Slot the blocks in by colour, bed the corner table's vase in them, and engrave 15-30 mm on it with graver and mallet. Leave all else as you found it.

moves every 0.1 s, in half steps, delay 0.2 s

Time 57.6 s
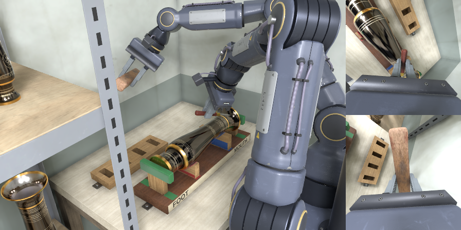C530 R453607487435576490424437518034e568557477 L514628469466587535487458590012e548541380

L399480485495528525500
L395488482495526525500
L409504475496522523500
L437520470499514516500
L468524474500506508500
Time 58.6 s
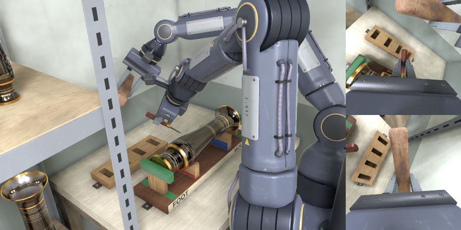C530 R452612483435575492424435507034e567558476 L478627461454577544529466589012e534539376

R489478506491506518500 L509504492501500504500
R487472507489512525500 L511504492
R503484504492510522500 L507504493
R595570496508490478500
R663630488519474443500
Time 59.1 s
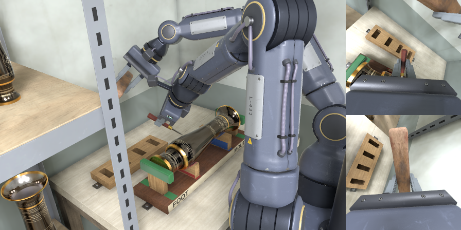C530 R449609485426567491432428514034e570558478 L479628460452576545530466589012e537539376

R542528496506494487500
R391404507487518539500
R469474498497502507500 L500500498
R608588489512480459500
R538522499503496493500 L506496499500502500500
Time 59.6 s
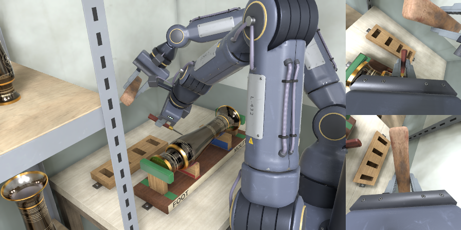C530 R454612485427568491431429513034e574556479 L479628460452576545530466589012e537539376

R398404508488518543500
R471476500499502506500 L498500498
R608590489512482457500
R536520499502496491500
R398404508488518543500
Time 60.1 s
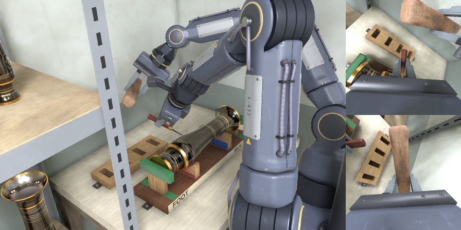C530 R462619484435576490424436508034e575557479 L479629460453576545530466589012e537539376

R471474498498504509500 L500500498
R610590489514482458500 L500500498
R535520499504496491500
R398406508488518541500
R469474498498502509500 L498500498498500498500
